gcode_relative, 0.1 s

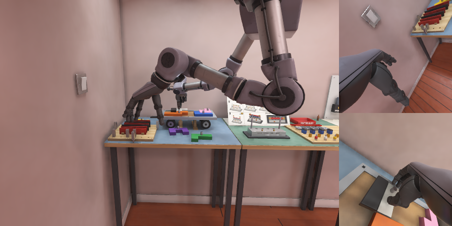R 544 -425 107, -1 -4 -100, 37 -93 4, 36, tips 15 19 125, 23 70 125, 5 69 126, -11 40 66, -27 37 59. L 340 301 222, -1 9 -100, -100 4 2, 96, tips 15 12 123, 26 -105 124, 5 -106 125, -16 -106 122, -40 -102 103. Base. Camera -32 861 415, 44 -86 -24, -89 -45 0

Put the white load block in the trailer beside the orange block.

T1 G91 G1 X-0.1 Y0.2 Z8.4 A0.0 B0.0 C0.0 S30.8
T1 M100 (thumb) 0.1 2.9 0.1
T1 M100 (index) 0.1 -2.9 0.7
T1 M100 (middle) 0.0 -1.5 0.0
